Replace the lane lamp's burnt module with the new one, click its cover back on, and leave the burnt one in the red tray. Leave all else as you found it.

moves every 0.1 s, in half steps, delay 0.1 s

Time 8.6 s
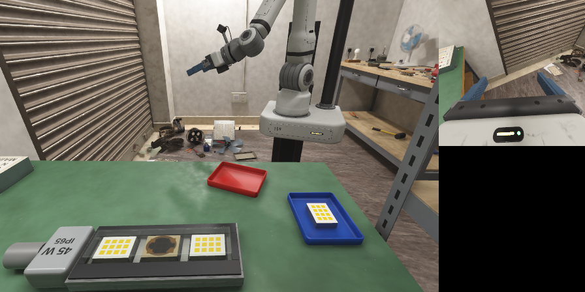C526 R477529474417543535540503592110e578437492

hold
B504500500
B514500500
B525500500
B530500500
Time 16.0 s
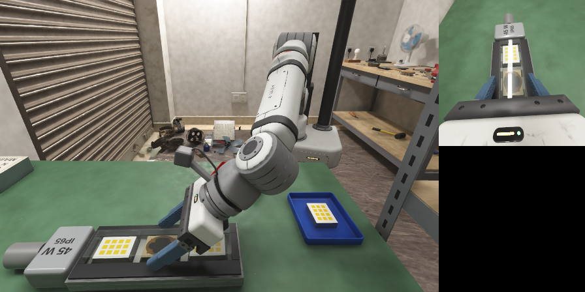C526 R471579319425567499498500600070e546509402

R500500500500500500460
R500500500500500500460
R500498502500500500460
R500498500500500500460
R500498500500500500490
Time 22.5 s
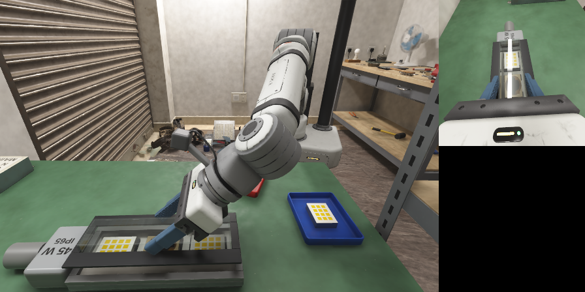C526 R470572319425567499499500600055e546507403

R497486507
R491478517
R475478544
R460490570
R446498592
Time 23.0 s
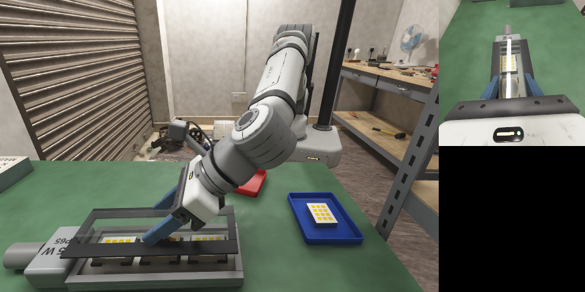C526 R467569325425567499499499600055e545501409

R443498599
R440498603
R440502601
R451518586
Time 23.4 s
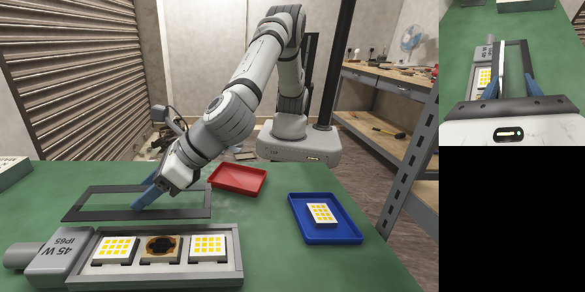C526 R455569344425567499499500600055e540491420

R463536564
R481558535500500500500
R491572513
R500564502
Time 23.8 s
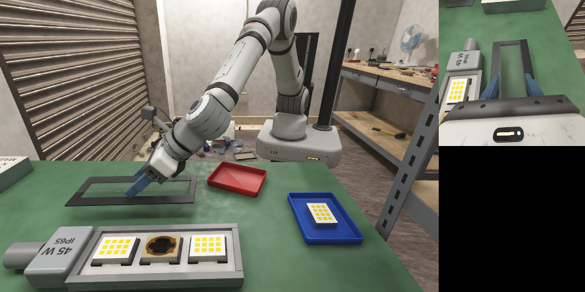C526 R449576355426567499499500600055e537490423

R502540498
R502516500
hold
hold
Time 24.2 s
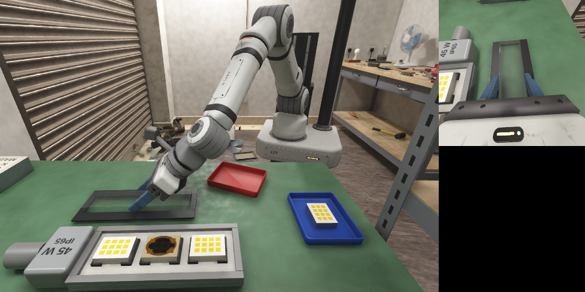C526 R449585355425567499499500600055e535493420

R500502500500500500514
hold
hold
hold
hold
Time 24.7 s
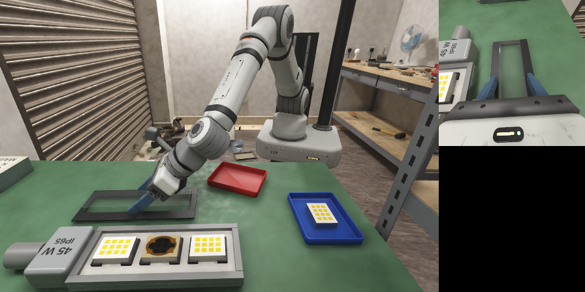C526 R449585355425567499499500600069e535494420

hold
R500492502
R500474500
R503450496500500500493
R510428490
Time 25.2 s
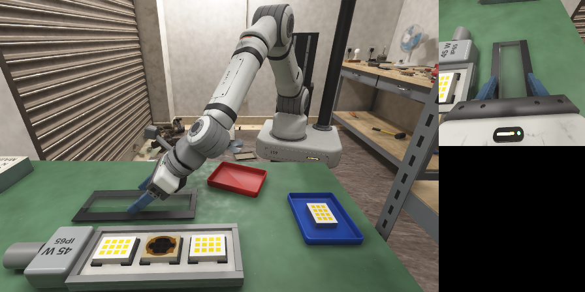C526 R449582355425567499499500600069e536492422

R523430474500500498500
R540448453
R555474435501500496500
R565488425
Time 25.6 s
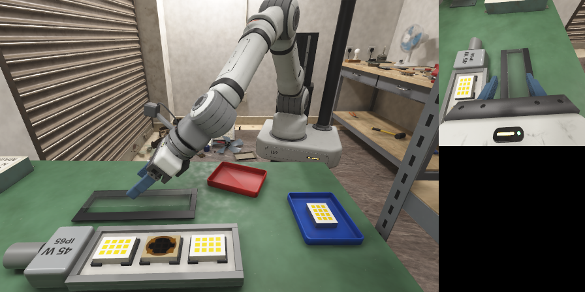C526 R454570349426567499498500600062e541490421

R570492422498500498500
R570496420498500498500
R568496419
R568496421501500496500
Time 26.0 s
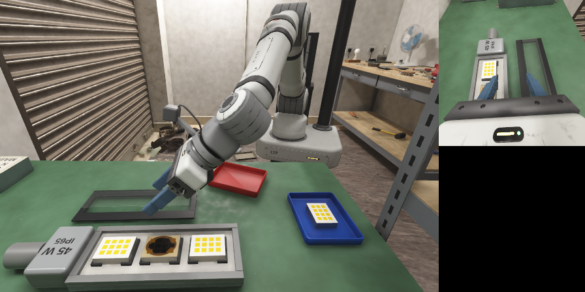C526 R467569335427569499499500600062e545494414

R560496432
R544498449
R526498468
hold
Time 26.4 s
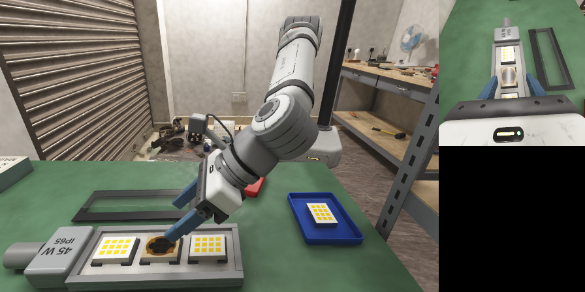C526 R479568320428570499499500600062e551502405

hold
hold
hold
R488516500500500500494
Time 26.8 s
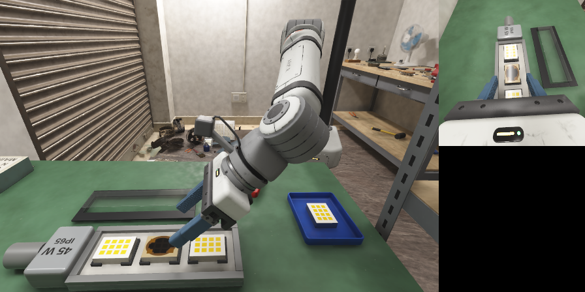C526 R480568319428570499499500600062e551502405

R473532501
R459550500
R457552500
R465546500
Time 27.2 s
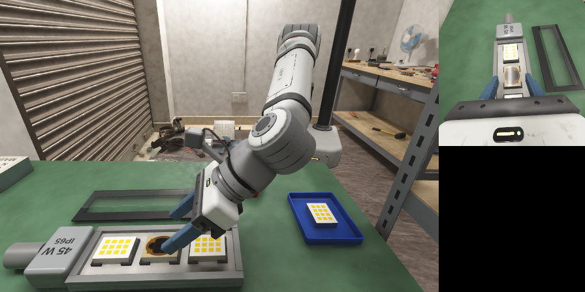C526 R474575319429570499499500600056e547507403

R478536500
R490518500
hold
hold
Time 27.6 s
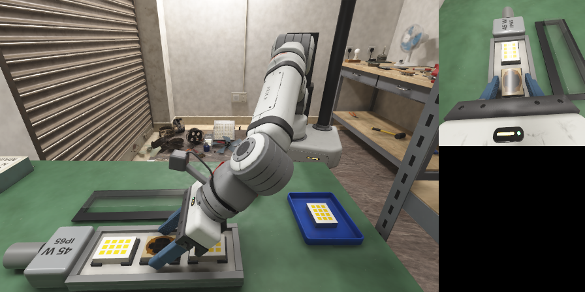C526 R470582319429570499499500600056e545510402

R502498500500500500460
R500498500500500500460
R500500500500500500460
R500500500500500500460
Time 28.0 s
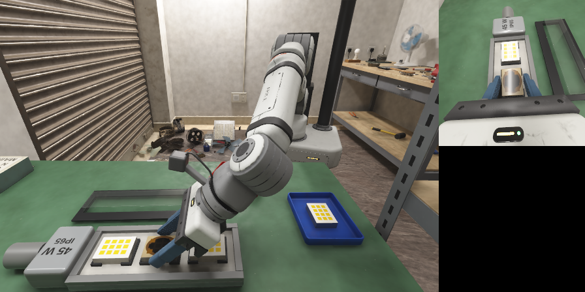C526 R470581319429570499499500600043e545510402

R500500500500500500490
R500500500500500500490
R500500500500500500490
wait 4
R500478500
R502458502
R506442509502494500500
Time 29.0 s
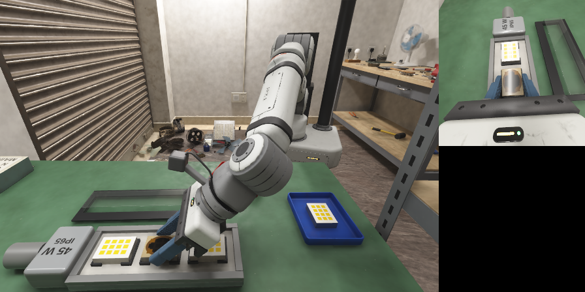C526 R470581319429570499499499600043e545510402

R511450518506486501500
R517466530510476502500
R521486539512468502500
R526496544512462500500
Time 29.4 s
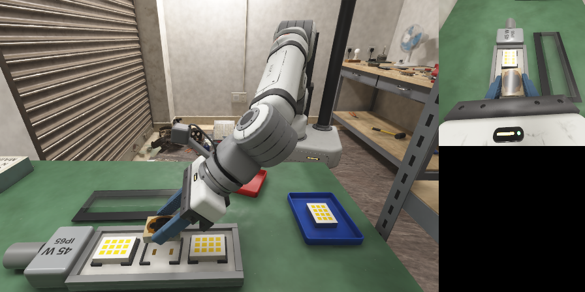C526 R472571322428569495490496599043e547501408

R530498546510460500500
R530500546508460500500
R530500546508460500500
R530500546506460499500
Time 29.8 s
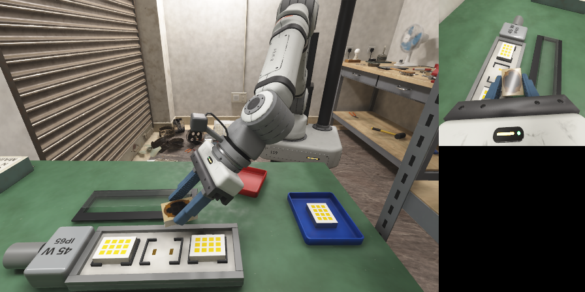C526 R478571332432570479460488591043e551484422

R534500547506460499500
R535500549505460497500
R533500549503460496500
R535500551501460496500
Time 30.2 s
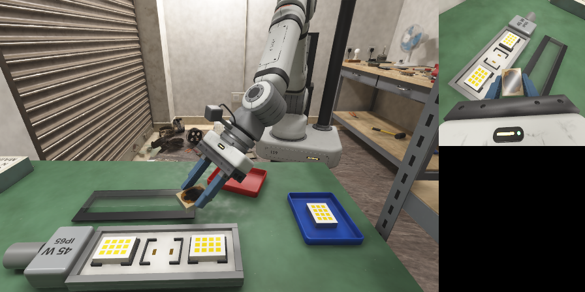C526 R485571342440571463436486576043e553475435

R537500554501460496500
R539500554501460496500
R539500554499460496500
R540502556497460493500
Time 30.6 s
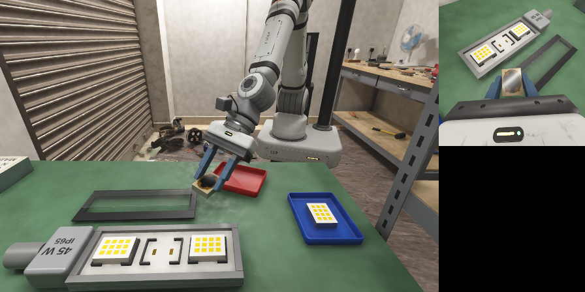C526 R491571351453573450419487558043e555470444

R542502559497460493500
R543502561495460493500
R545502562496460491500
R545500563494462491500
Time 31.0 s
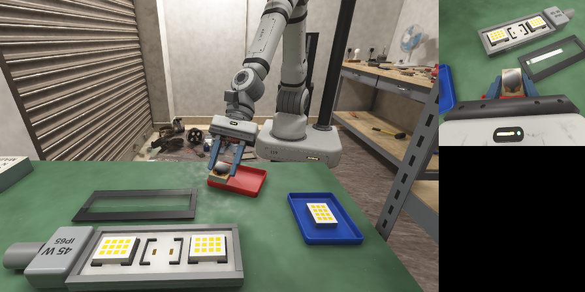C526 R501571365474573436405492530043e557464458

R545502563494464491500
R537516552494470491500
R527534538495478493500
R513558519497486495500
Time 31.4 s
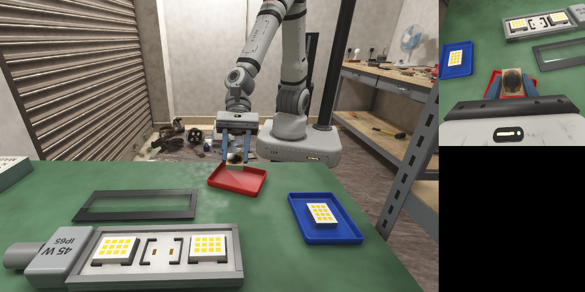C526 R509573376494571429400499507043e556463463

R506570509
R500562502
R500540500
R500518500
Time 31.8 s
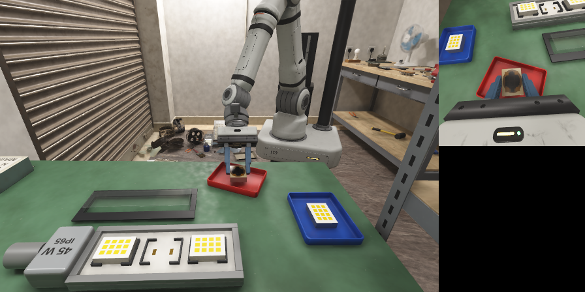C526 R510585378498570428400500503043e549467456

hold
hold
R500504502500500500511
hold
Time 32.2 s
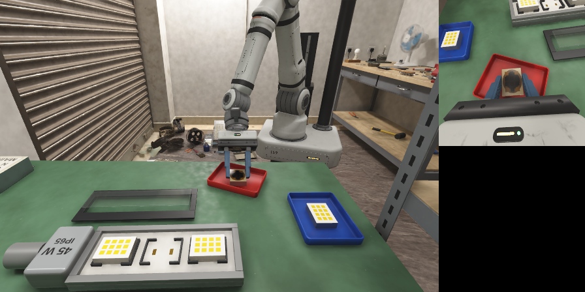C526 R510586378498570428400500503043e548467456

hold
hold
R500494500
R500478498
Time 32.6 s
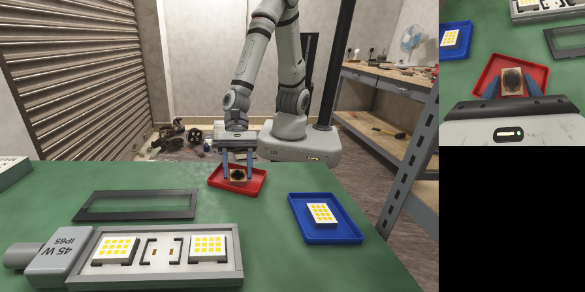C526 R510586378498570428400500503054e548467456

R500458498500500500508
R509436494
R521424488
R544438470
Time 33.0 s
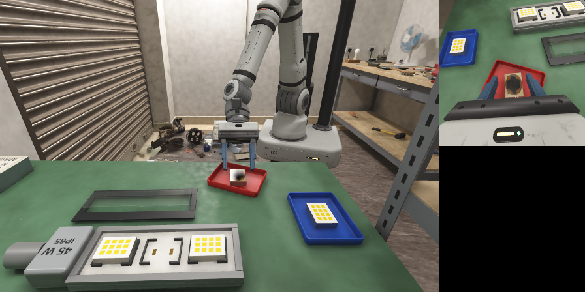C526 R512575377498570428400500503062e556463462

R565464455
R582488442
R591496440
R593502438498502500500
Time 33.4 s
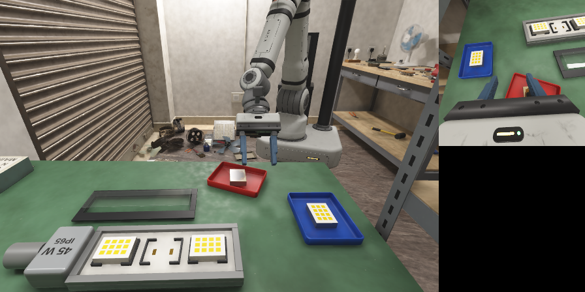C526 R527570366498570428400500503062e564462463

R593502438
R591504438
R587502441
R570502452
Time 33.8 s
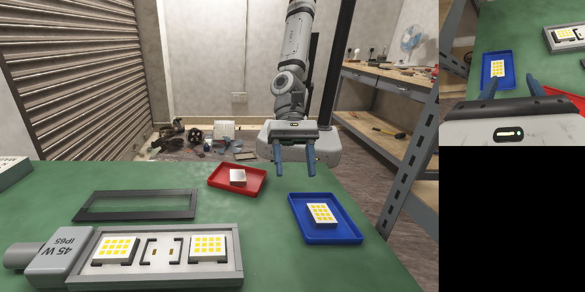C526 R546571354497569428400500504062e568463458

R551502467
R526500482
R509500494
hold
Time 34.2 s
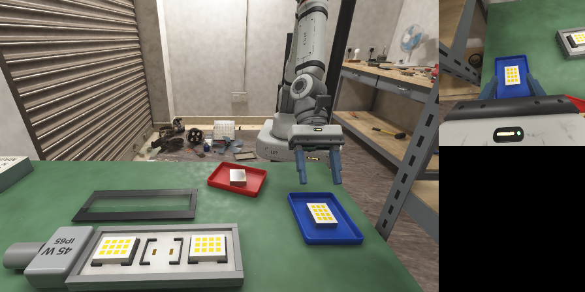C526 R553571349497569428400500504062e570463455

hold
hold
R498516489500498500496
R498536477
R498554465500498500500
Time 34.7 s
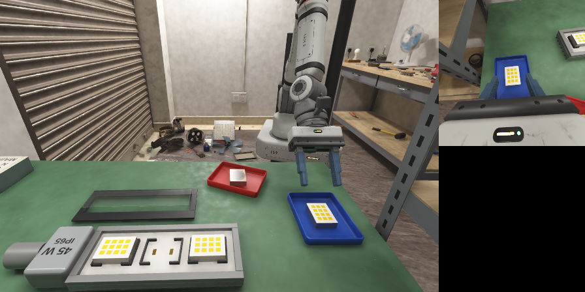C526 R552574347498569428400500503058e569465451

R499558461500496500500
R498550469
R498540479
R500520490
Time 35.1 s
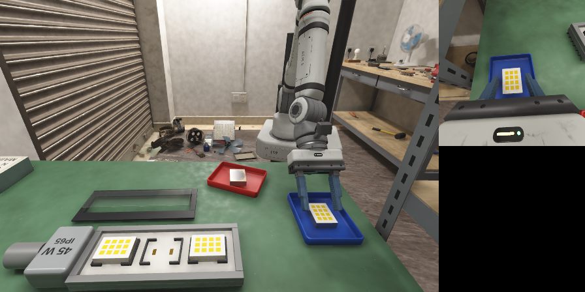C526 R552584341499569428400500502058e567469441

hold
hold
R500498502500500500460
R500500500500500500460
R500500500500500500460
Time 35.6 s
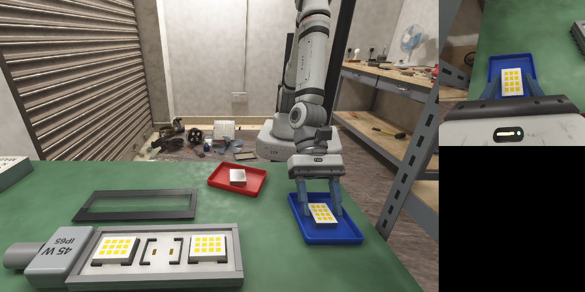C526 R552586341499569428400500501058e566471438

R500500500500500500460
R500498500500500500460
R500498500500500500490
R500500500500500500490
R500500502500500500490
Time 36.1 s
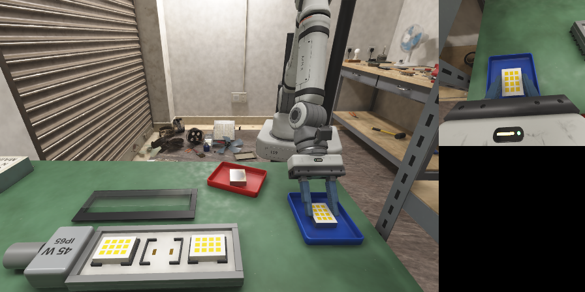C526 R552586340499569428400500501043e566471438

hold
hold
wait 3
R500478500
R498454500
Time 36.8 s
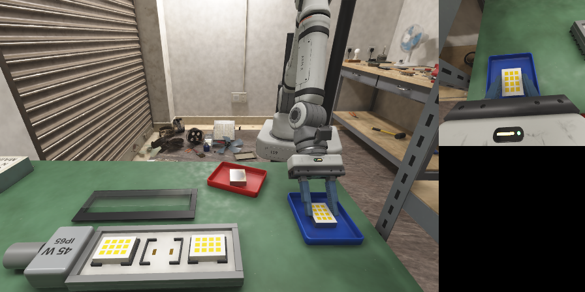C526 R552585341499569428400500501043e566470439

R491430496500504500500
R479426494502512500500
R458446488506522501500
R438472484507530503500
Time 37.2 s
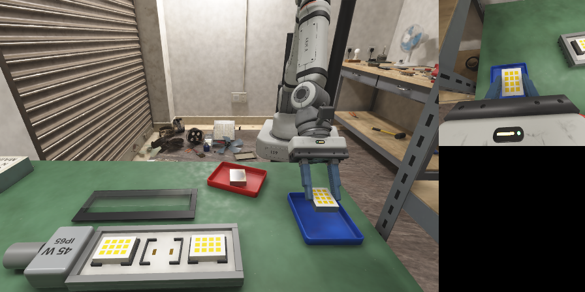C526 R548572340493571429400500509043e568466447

R423492477509536504500
R421498477508538501500
R421498479508540501500
R418498480507540503500
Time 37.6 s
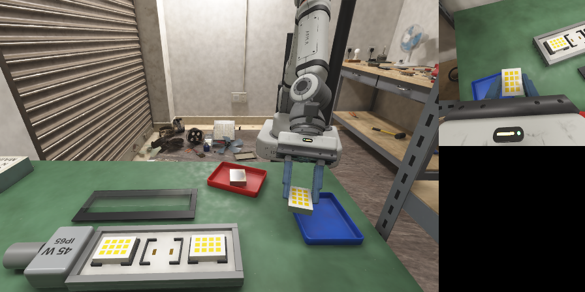C526 R533571335475574438406497534043e566469442

R421496479506542503500
R422498481506542503500
R422498481504540503500
R424498482503540505500
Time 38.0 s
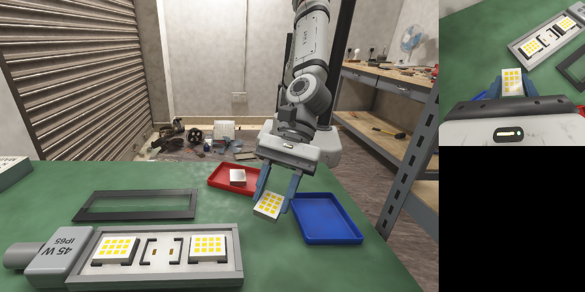C526 R517571331458576451419493559043e563473434

R424498482501540504500
R426498482501540504500
R426500482499540504500
R428498482499540504500
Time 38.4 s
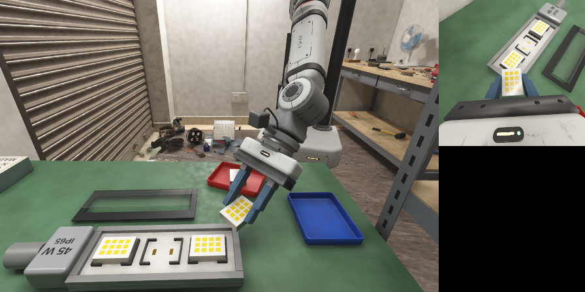C526 R501571327444575465439491579043e558480425

R430498483497540504500
R430498483497540504500
R432498483495540505500
R432498483493540505500
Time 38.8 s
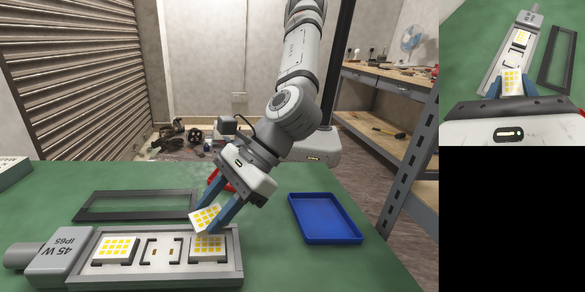C526 R487571324435574481464492593043e553490415

R434498483491540506500
R436498484491538506500
R442500485491534506500
R451504489491528504500
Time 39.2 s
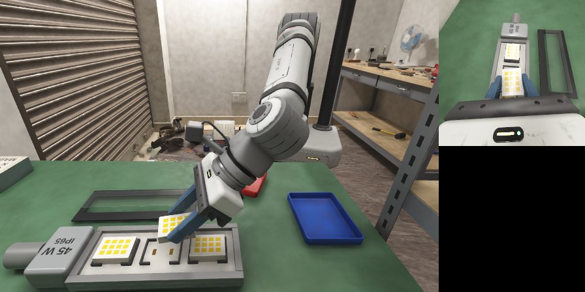C526 R474571320429571495490497599043e548502407

R469520492493518503500
R487530495498510502500
R496524499
hold
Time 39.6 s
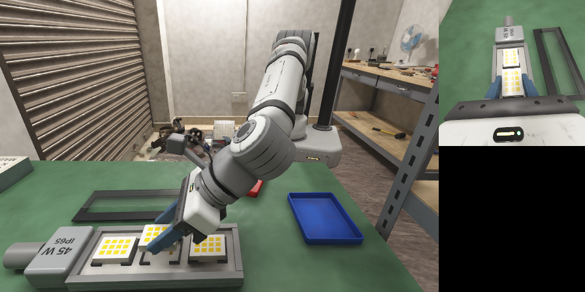C526 R470576319428570500499499600043e545509403

hold
hold
hold
R500510500
R500520500
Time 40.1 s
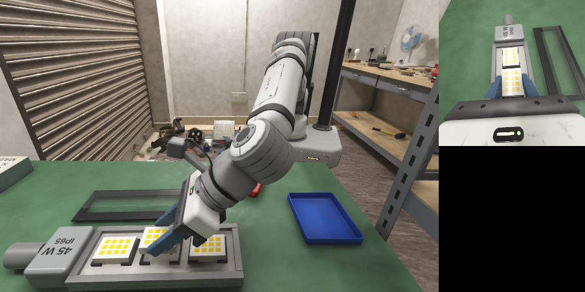C526 R470576319428570500499500600043e545509403

R500526500
R500520500
R502516500
R500514500
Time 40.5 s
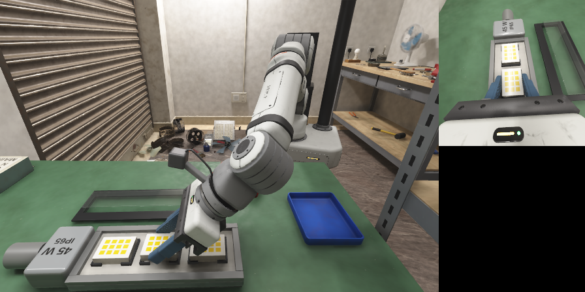C526 R470580319428569500499500600043e545510402

hold
R500504500
hold
hold
R500504500500500500512
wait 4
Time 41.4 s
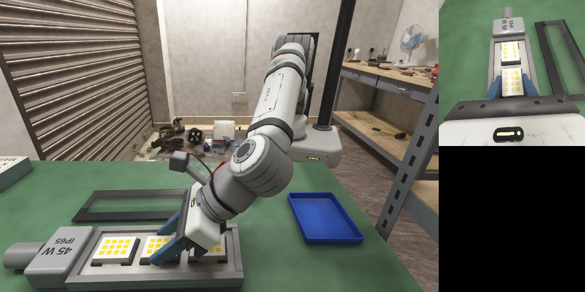C526 R470581319428569500499500600043e545511402

hold
hold
hold
R500488500
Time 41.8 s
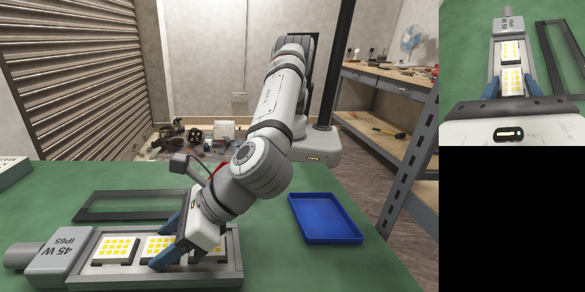C526 R470582319428569500499500600055e545511402

R500472500
R499454506500500500521
R495440517
R484448540500500502500
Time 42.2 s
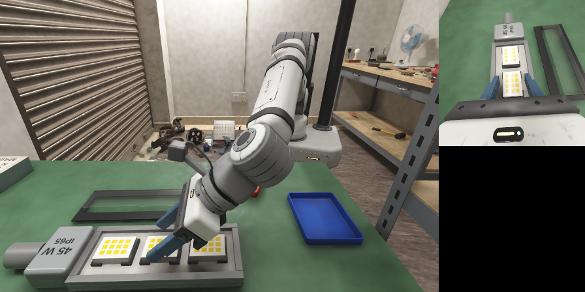C526 R470574320428569500499500600062e545507404

R475466567
R467488587500500502500
R465496597500500502500
R465500601501500504500
